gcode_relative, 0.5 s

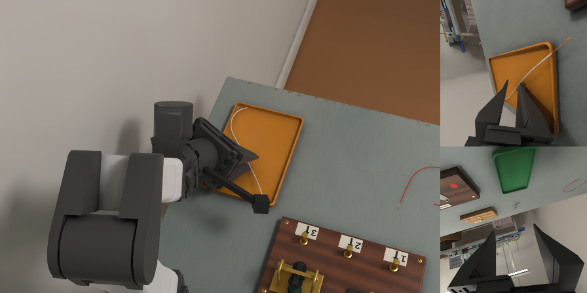R 296 -312 928, 74 12 -66, -5 99 13, 75. L 370 270 824, 73 -24 -64, -54 36 -76, 22. Camera -129 82 1669, 50 24 -83, 34 -94 -7

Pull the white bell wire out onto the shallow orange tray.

T2 G91 G1 X-24.3 Y1.5 Z17.6 A0.0 B2.3 C0.9 S21.7
